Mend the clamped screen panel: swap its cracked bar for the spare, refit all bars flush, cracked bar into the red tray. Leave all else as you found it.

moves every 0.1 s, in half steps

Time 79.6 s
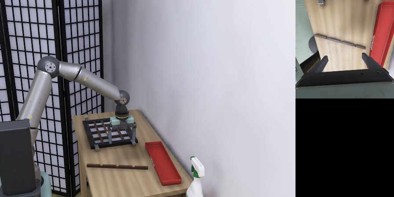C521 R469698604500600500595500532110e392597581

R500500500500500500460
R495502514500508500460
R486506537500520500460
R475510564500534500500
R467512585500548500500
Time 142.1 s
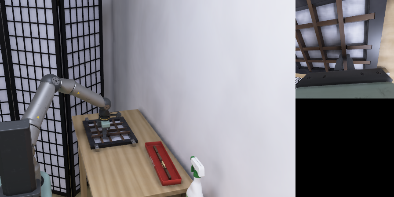C521 R435734684494598518531519407011e378630623

R502506494
R504506491497500500500
R503506490496500499500
R502506494485500497500
R502506494478500493500
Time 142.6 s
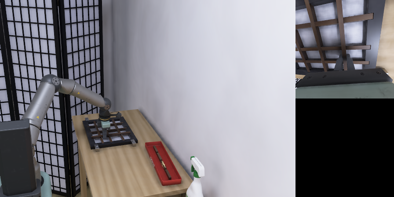C521 R436734683495599514531514406011e378632624

R500508497478500493500
R498510499483500493500
R498510499488500496500
R502506501
R502506501
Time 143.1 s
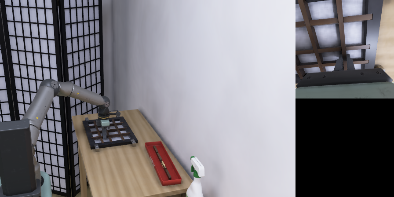C521 R436736683499600500532500405011e375638628

R500508500
R498508499
R500508500
R500506500
R500506500
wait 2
R500500500
hold
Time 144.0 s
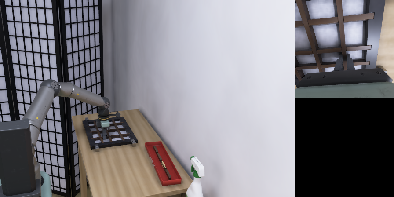C521 R436737683500600500532500405011e375639629

hold
hold
R500500500500500500519
hold
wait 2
R500496500
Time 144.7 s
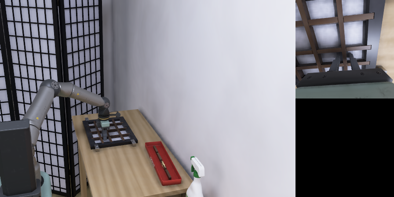C521 R436737683500600500532500405030e375639629

R500482500
R500464500500500500540
R498446499500500500540
R498434493500500500540
R492424484500500500540
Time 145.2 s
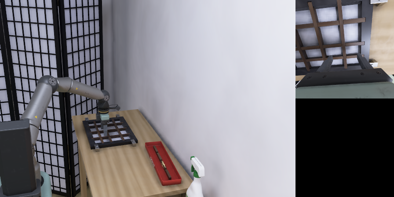C521 R435724682500600500531501405092e374633625

R486422475499500502532
R484426468
R484436464498500499500
R484452471
R490468480e482478484
